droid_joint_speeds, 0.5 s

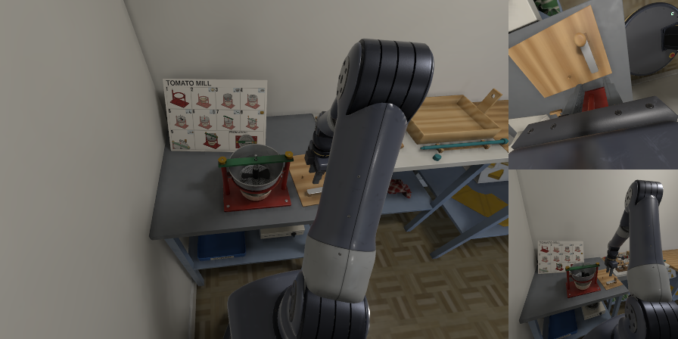R joints 23 41 93 0 46 -107, 463 -172 126, 0 0 -100, -99 11 0, 38. Torso joints 577. Base. Head -12 51. Camera 16 137 777, 62 -13 -78, -21 -98 0

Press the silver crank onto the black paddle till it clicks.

[0.02, 0.16, 0.01, 0.01, -0.18, -0.17, 0.65, 0.000, 0.000, 0.000, 0.000, 0.00, 0.00]
